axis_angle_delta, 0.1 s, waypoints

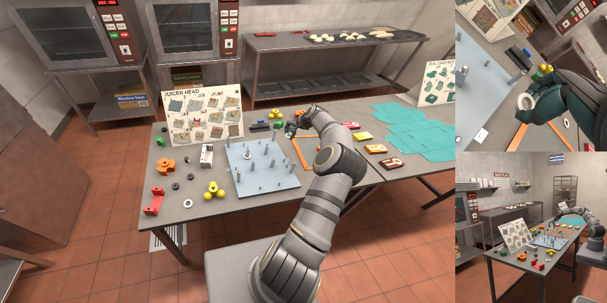R 600 -289 132, 0 0 -100, 100 0 0, 31, tips 13 16 104, 18 58 105, 3 59 105. Base. Head -12 47. Camera 18 142 713, 67 -14 -73, -20 -98 0

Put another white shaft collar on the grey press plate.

position: 0.0 0.0 0.0; gripper: 1.6; thumb: 0.1 1.1 -0.2; index: 0.0 -0.9 -0.2; middle: 0.0 -0.4 -0.1
base: -3.6 4.1 0.0
